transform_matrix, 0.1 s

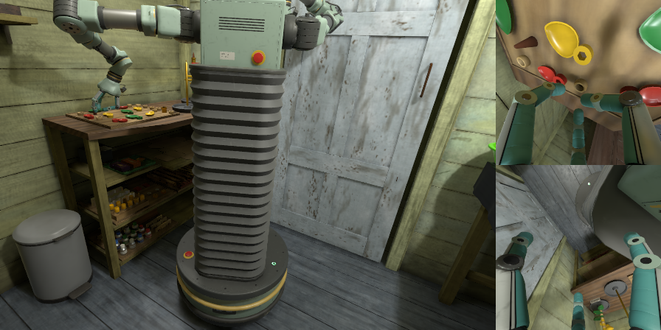R 238 -138 1171, 0 0 -100, 0 100 0, 142, tips 0 -82 147, 71 41 147, -71 41 147. L 122 647 856, -16 42 -89, 30 -84 -45, 34, tips 0 12 133, 27 -15 146, -27 -15 146. Base. Camera -997 -95 1117, 92 5 -39, 8 -100 6
right matrix: -1.000 0.000 -0.002 0.238 0.000 1.000 0.000 -0.138 0.002 0.000 -1.000 1.171; gripper: 0.142; thumb: 0.000 -0.082 0.147; index: 0.071 0.041 0.147; middle: -0.071 0.041 0.147
left matrix: 0.940 0.305 -0.156 0.122 0.342 -0.838 0.425 0.647 -0.001 -0.452 -0.892 0.856; gripper: 0.034; thumb: 0.000 0.012 0.133; index: 0.027 -0.015 0.146; middle: -0.027 -0.015 0.146
base: 0.000 0.000 0.000

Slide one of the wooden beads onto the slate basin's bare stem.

right matrix: -1.000 0.000 -0.002 0.238 0.000 1.000 0.001 -0.137 0.002 0.001 -1.000 1.171
left matrix: 0.939 0.305 -0.156 0.125 0.343 -0.838 0.424 0.646 -0.001 -0.452 -0.892 0.834; thumb: 0.000 0.013 0.132; index: 0.028 -0.016 0.146; middle: -0.028 -0.016 0.146
